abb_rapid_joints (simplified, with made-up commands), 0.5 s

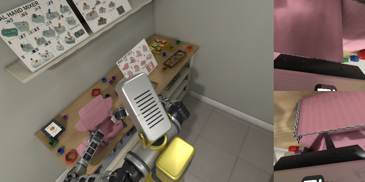R joints 47 27 -68 102 20 -85 65, 506 -95 36, 57 -5 -82, 2 100 -5, 31. L joints 60 35 -86 100 26 -68 76, 527 120 22, 62 -1 -78, 1 100 0, 2. Torso joints 462. Base. Camera -174 271 1133, 49 -46 -74, -76 -65 -10
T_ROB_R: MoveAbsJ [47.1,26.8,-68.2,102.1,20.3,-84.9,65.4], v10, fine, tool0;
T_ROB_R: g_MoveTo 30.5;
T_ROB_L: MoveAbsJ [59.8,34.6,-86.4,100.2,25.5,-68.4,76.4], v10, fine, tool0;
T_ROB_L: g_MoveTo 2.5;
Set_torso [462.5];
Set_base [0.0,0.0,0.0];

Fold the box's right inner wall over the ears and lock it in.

T_ROB_R: MoveAbsJ [45.0,29.7,-66.8,103.5,20.3,-80.5,66.1], v30, fine, tool0;
T_ROB_R: g_MoveTo 12.5;
T_ROB_L: MoveAbsJ [59.2,34.1,-86.9,98.8,25.7,-67.3,76.2], v20, fine, tool0;
T_ROB_L: g_MoveTo 0.2;
Set_torso [461.7];
